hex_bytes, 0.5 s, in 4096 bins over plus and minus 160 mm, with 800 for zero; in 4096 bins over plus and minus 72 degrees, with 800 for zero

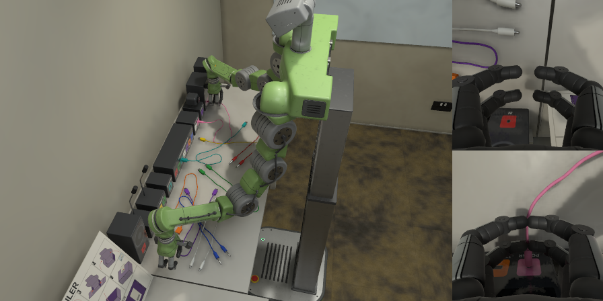R -106 1366 1789, 6 100 -2, -25 0 -97, 0, tips 19 -6 131, 18 7 132, -18 7 131, -18 -8 131. L -254 1324 786, 0 100 0, -23 0 -97, 14, tips 18 15 131, 18 -15 130, -18 -15 131, -18 15 131. Base. Camera 2249, -3 70 72, 100 4 0

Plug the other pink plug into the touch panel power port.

7948097D7800800800FFF8008008008008008008008008008008008008108027FA800800800E248008008008008008008008008008008008007FE8007FF
